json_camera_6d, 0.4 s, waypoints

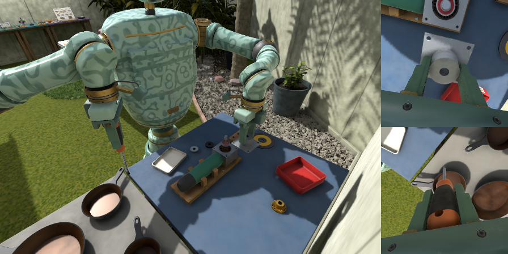R -189 32 510, 3 82 58, 13 57 -81, 30. L 192 33 671, 4 81 59, 73 -43 53, 39. Base. Camera 585, -5 -81 -58
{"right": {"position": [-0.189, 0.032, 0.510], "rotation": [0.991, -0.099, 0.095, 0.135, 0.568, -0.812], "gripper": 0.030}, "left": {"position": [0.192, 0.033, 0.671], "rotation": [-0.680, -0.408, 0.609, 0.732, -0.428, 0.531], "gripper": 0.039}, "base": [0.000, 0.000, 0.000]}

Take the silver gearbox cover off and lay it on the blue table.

{"right": {"position": [-0.189, 0.032, 0.510], "rotation": [0.991, -0.099, 0.095, 0.135, 0.569, -0.811], "gripper": 0.000}, "left": {"position": [0.234, 0.097, 0.683], "rotation": [-0.674, -0.402, 0.620, 0.737, -0.422, 0.528], "gripper": 0.029}, "base": [0.000, 0.000, 0.000]}
